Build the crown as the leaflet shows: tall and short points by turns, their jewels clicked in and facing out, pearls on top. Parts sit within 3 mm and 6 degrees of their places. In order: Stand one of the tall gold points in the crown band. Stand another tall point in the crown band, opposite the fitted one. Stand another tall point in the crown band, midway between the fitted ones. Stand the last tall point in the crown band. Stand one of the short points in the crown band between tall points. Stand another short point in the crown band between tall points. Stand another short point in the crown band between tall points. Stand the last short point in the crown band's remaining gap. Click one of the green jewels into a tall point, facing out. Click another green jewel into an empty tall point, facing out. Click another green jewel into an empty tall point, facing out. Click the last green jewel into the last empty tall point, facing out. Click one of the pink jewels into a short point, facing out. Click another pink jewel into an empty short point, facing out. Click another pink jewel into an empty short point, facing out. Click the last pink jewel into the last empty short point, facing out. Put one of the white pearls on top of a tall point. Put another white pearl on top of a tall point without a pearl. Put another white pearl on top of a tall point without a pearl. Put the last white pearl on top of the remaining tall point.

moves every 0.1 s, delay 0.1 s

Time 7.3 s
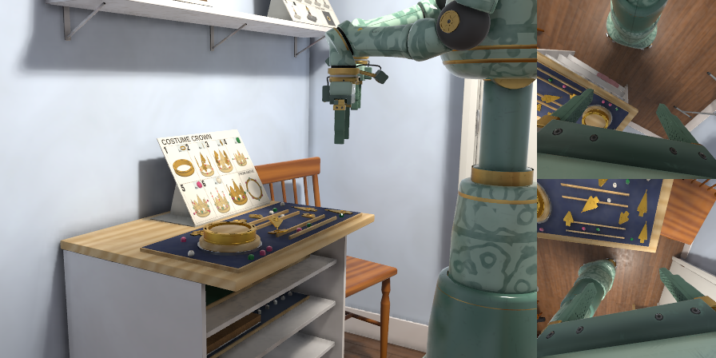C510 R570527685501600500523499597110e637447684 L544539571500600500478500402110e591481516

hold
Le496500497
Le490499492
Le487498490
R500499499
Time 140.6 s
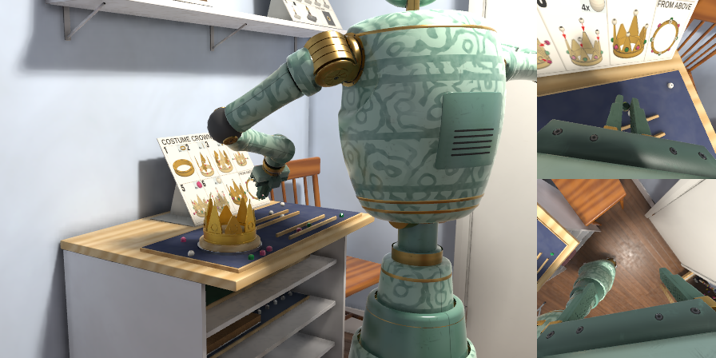C510 R657527728501600500589500545110e708496683 L494595697479581555585487551014e472530607

L473490457483496483500
L473491457483495483500
L473492457482495482500
L473493457481495482500
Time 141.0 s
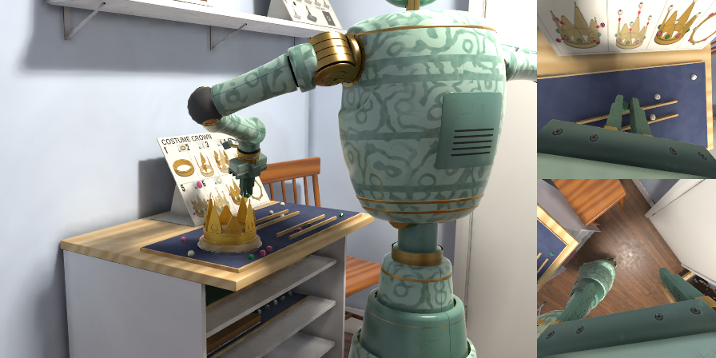C510 R657527728501600500589500545110e708496683 L483592679499595532577480561014e464519595

L474494458481494483500
L474495458481494484500
L473496457480494484500
L473496457480495485500
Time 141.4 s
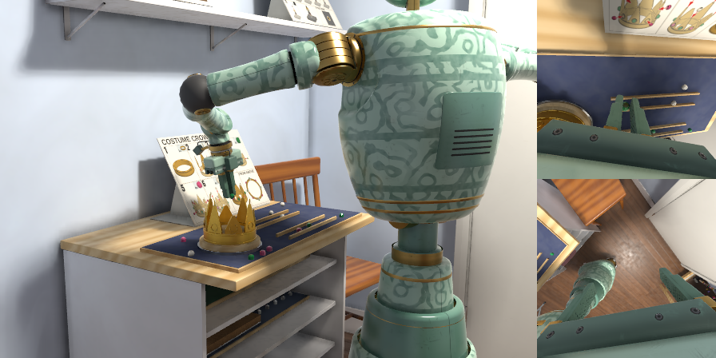C510 R657527728501600500589500545110e708496683 L471590660521598505566482573014e461513589

L472497456480495486500
L473498455480495487500
L474499457482496488500
L477500460483496489500
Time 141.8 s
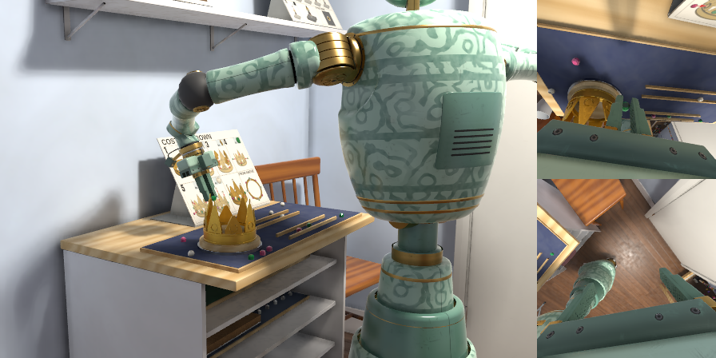C510 R657527728501600500589500545110e708496683 L461589643539591483559490580014e461512589

L482501465485497492500
L488502471489498494500
L498503480493499496500
L504503488
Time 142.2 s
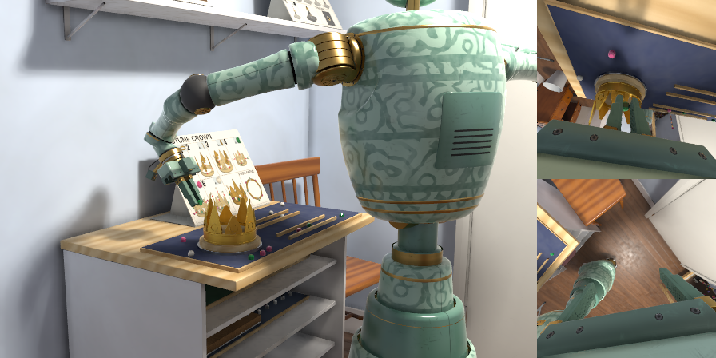C510 R657527728501600500589499545110e708496683 L455589629550580468554499584014e462514591

L504501494
hold
L500500499499500500500
hold
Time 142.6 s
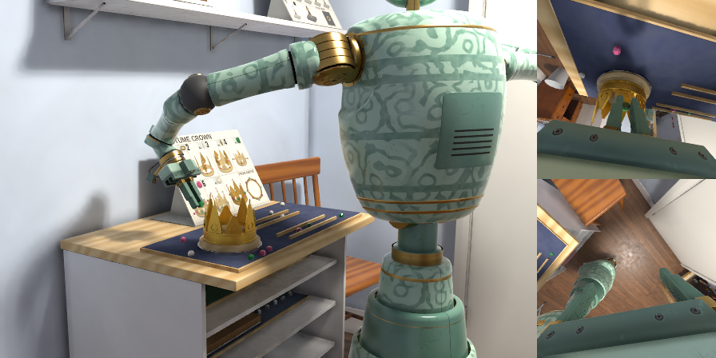C510 R657527728501600500589500545110e708496683 L456590627550580468555500584014e462514590

hold
hold
L501503500501500501500
L500508499502499502500
L500514497502499504500
